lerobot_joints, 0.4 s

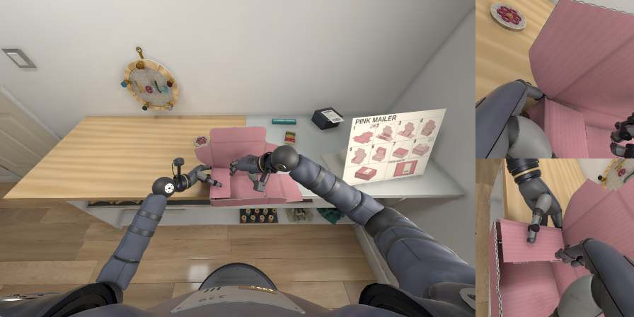R joints 38 32 -53 116 47 -70 7, 457 -25 109, 3 4 -100, 56 83 5, 96, tips 15 -13 123, 21 105 124, 4 107 125, -13 108 121, -28 105 102. L joints 2 20 -13 105 52 -50 54, 509 86 61, 6 -91 -40, -93 -20 31, 96, tips 15 12 123, 23 -98 127, 6 -106 126, -10 -40 66, -21 -39 59. Torso joints 724. Base. Head 0 50. Camera 127 0 631, 64 0 -77, 0 -100 0
{"right_j1.pos": 38.3, "right_j2.pos": 31.6, "right_j3.pos": -52.6, "right_j4.pos": 116.4, "right_j5.pos": 47.2, "right_j6.pos": -70.4, "right_j7.pos": 7.4, "right_grip.pos": 100, "right_thumb_x.pos": 15.4, "right_thumb_y.pos": -13.3, "right_thumb_z.pos": 122.6, "right_index_x.pos": 21.1, "right_index_y.pos": 105.0, "right_index_z.pos": 124.4, "right_middle_x.pos": 4.0, "right_middle_y.pos": 107.1, "right_middle_z.pos": 124.8, "right_ring_x.pos": -12.7, "right_ring_y.pos": 107.5, "right_ring_z.pos": 121.3, "right_little_x.pos": -28.3, "right_little_y.pos": 105.0, "right_little_z.pos": 101.9, "left_j1.pos": 1.8, "left_j2.pos": 19.8, "left_j3.pos": -12.7, "left_j4.pos": 105.3, "left_j5.pos": 51.8, "left_j6.pos": -50.3, "left_j7.pos": 53.6, "left_grip.pos": 100, "left_thumb_x.pos": 14.9, "left_thumb_y.pos": 12.2, "left_thumb_z.pos": 122.5, "left_index_x.pos": 23.1, "left_index_y.pos": -98.4, "left_index_z.pos": 126.5, "left_middle_x.pos": 6.4, "left_middle_y.pos": -106.0, "left_middle_z.pos": 125.6, "left_ring_x.pos": -10.0, "left_ring_y.pos": -40.2, "left_ring_z.pos": 65.7, "left_little_x.pos": -21.4, "left_little_y.pos": -39.0, "left_little_z.pos": 59.3, "t1.pos": 724.1, "forward.pos": 0.0, "left.pos": 0.0, "turn_left.pos": 0.0, "pan.pos": 0.1, "tilt.pos": 50.0}

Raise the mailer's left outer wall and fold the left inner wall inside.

{"right_j1.pos": 40.9, "right_j2.pos": 31.4, "right_j3.pos": -53.7, "right_j4.pos": 107.1, "right_j5.pos": 63.4, "right_j6.pos": -63.0, "right_j7.pos": -15.9, "right_grip.pos": 100, "right_thumb_x.pos": 15.4, "right_thumb_y.pos": -13.4, "right_thumb_z.pos": 123.0, "right_index_x.pos": 21.2, "right_index_y.pos": 106.6, "right_index_z.pos": 123.3, "right_middle_x.pos": 3.9, "right_middle_y.pos": 107.3, "right_middle_z.pos": 125.4, "right_ring_x.pos": -12.5, "right_ring_y.pos": 106.9, "right_ring_z.pos": 121.8, "right_little_x.pos": -27.9, "right_little_y.pos": 105.5, "right_little_z.pos": 101.4, "left_j1.pos": 1.8, "left_j2.pos": 19.7, "left_j3.pos": -12.8, "left_j4.pos": 105.0, "left_j5.pos": 51.7, "left_j6.pos": -50.0, "left_j7.pos": 53.3, "left_grip.pos": 98, "left_thumb_x.pos": 12.1, "left_thumb_y.pos": 8.4, "left_thumb_z.pos": 122.8, "left_index_x.pos": 23.5, "left_index_y.pos": -100.6, "left_index_z.pos": 125.6, "left_middle_x.pos": 5.7, "left_middle_y.pos": -105.5, "left_middle_z.pos": 125.6, "left_ring_x.pos": -10.0, "left_ring_y.pos": -40.1, "left_ring_z.pos": 66.5, "left_little_x.pos": -21.2, "left_little_y.pos": -39.0, "left_little_z.pos": 59.1, "t1.pos": 724.0, "forward.pos": 0.0, "left.pos": 0.0, "turn_left.pos": 0.0, "pan.pos": 0.2, "tilt.pos": 50.0}
